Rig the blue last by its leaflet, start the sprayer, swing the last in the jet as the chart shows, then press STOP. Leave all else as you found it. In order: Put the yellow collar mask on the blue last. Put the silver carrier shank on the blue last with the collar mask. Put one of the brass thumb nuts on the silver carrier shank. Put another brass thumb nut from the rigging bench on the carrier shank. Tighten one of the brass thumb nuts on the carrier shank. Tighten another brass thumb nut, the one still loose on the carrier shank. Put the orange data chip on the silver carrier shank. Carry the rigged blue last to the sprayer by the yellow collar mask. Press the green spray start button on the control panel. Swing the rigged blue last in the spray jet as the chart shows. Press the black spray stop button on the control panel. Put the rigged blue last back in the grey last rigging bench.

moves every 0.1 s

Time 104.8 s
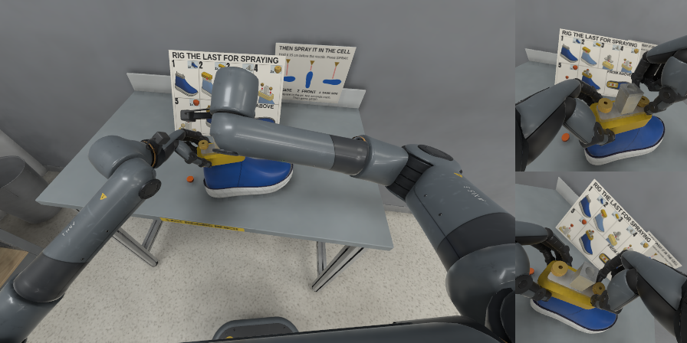C552 R485598355500600500494500600013t517525624i525566624m506544575r487540567e572576307 L465607350570570514519500402051t517488624i527421625m506420625r485427621e395605245 E496551

R500500501500483500500i500501500
R500501501500482500500
R499501501500482500500
R499500501500482500500
R500500501500482500500
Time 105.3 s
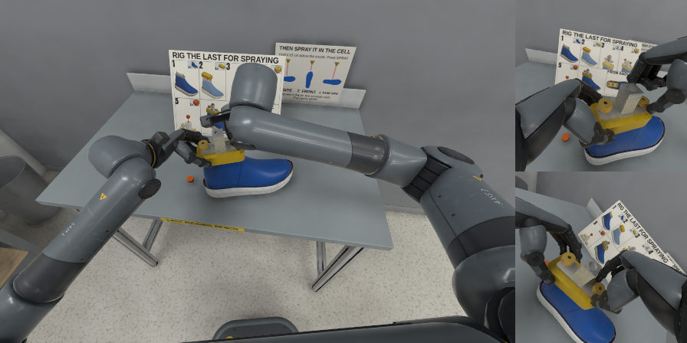C552 R485598355500600500461500592014t517525624i525567624m506544575r487540567e578575305 L465607350570570514519500402051t517488624i527421625m506420625r485427621e395605245 E496551

R500500500500483500500
R500500500500488501500e507495499
hold
hold
hold
Rt500502500
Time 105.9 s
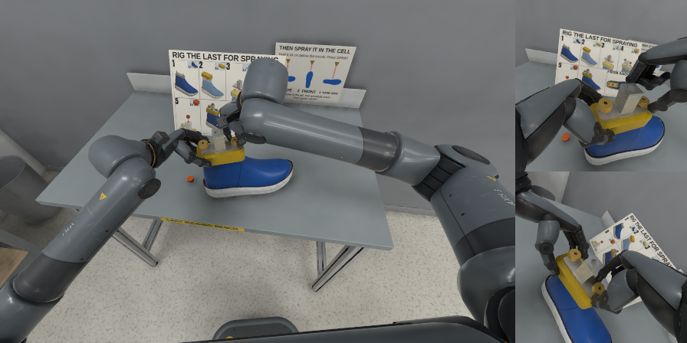C552 R485598355500600501446499584013t517526624i525567624m506544575r487540567e581574304 L465607350570570514519500402051t517488624i527421625m506420625r485427621e395605245 E496551

Rt500505500i500497500
hold
Rt499500500i500497501
Rt500499500i500496501
Rt501509498i500493498m500500499r500500499
Rt502522494i499483493m500500497r500500497
Rt503528491i498479490
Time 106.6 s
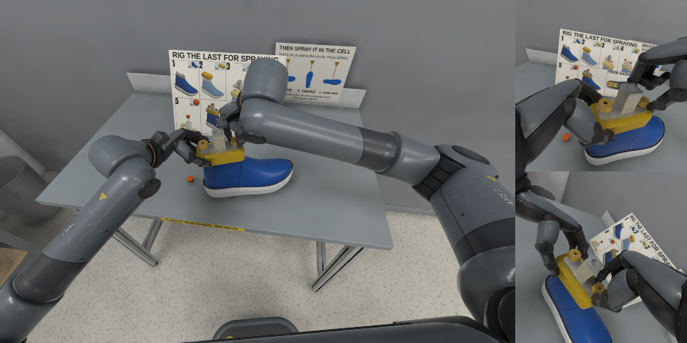C552 R485598355500600500446499584009t517528624i525562625m506544574r487540566e582574304 L465607350570570514519500402051t517488624i527421625m506420625r485427621e395605245 E496551

Rt502518495i499487495m500500497r500500497
Ri499486495m500500497r500500497
Rt504520493i499483493m500500497r500500497
Rt504522492i498481492m500500497r500500497
Rt504524491i498479491m500500497r500500497
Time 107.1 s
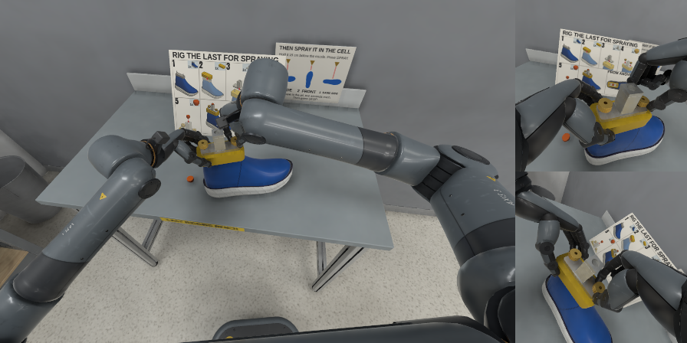C552 R485598355500600500446499584007t515530623i525563624m506544569r487540561e582574304 L465607350570570514520500402051t517488624i527421625m506420625r485427621e395605245 E496551

Rt505528490i498475489m500500497
R500499500500505500500t506529488i498474487m500500497r500501497
R500500500500510500500m500500497
R500500500500513500500m500500497
R500499501500514499500m500501498r500501499
